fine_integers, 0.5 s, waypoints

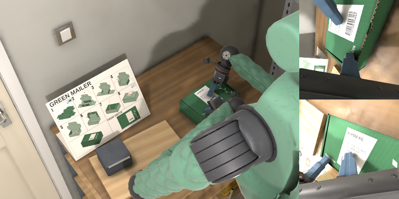R 670 -165 92, -11 55 -83, 66 -58 -48, 0. L 593 -100 86, 68 14 -72, -70 -14 -70, 0. Base. Camera -336 614 1515, 60 -28 -75, -49 -87 -7
66976,-16522,9221,-23671,-9502,-1379,0,59349,-9971,8640,-19152,15630,-6323,0,0,0,0

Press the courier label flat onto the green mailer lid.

63001,-17374,9032,-23682,-9512,-1394,0,59300,-10031,8612,-19145,15629,-6343,0,4,-6,0
